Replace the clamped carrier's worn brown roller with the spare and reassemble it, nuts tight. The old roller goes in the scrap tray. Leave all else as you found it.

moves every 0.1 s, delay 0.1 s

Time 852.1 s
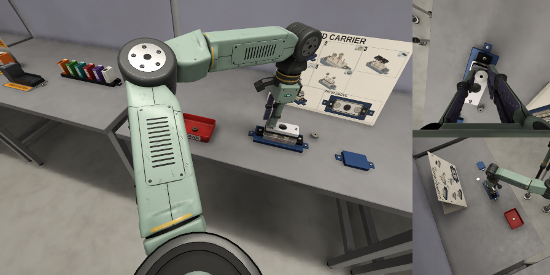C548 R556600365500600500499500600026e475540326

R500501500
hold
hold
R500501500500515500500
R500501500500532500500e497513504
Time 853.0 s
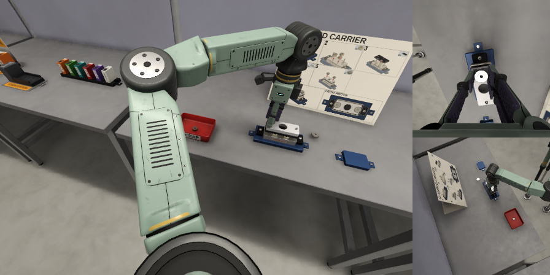C548 R556600366500600500564500577025e474546329

R500501500500560500500
R500501500500560500500
R500501500500559500500
R500501500500559500500
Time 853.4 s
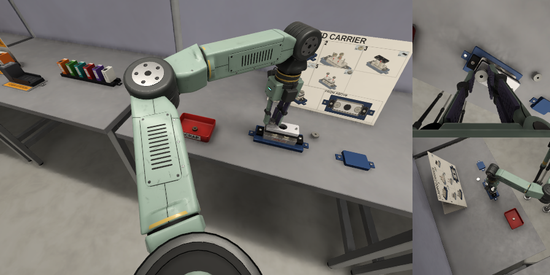C548 R556600366500600500600500500025e474551330

R500501500500560500500
R500501500500559500500
R500501500500559500500
R500501499500559500500e500503501
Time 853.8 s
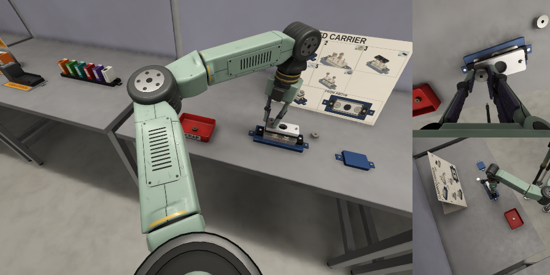C548 R556600366500600500565500424025e474556332

R500501499500559500500e500498500
R500501499500559500500
R500501500500559500500
R500501500500558500500e500496499
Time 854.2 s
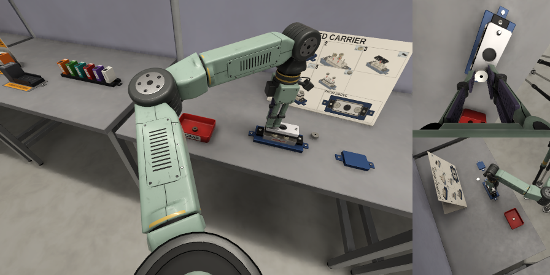C548 R556601366500600500483500401025e474557332

R500501500500558500500
R499501500500559500500
R499501500500559500500
R500501500500559500500e499495498
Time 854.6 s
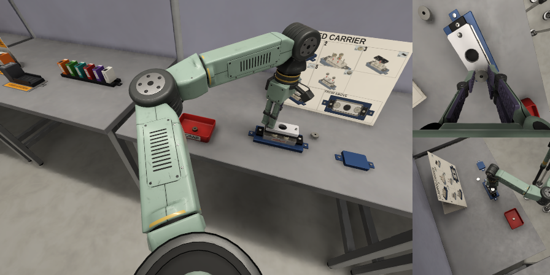C548 R556601366500600500415500448025e474558332

R500501500500559500500
R499501500500559500500
R499501500500559500500
R499501500500557500500
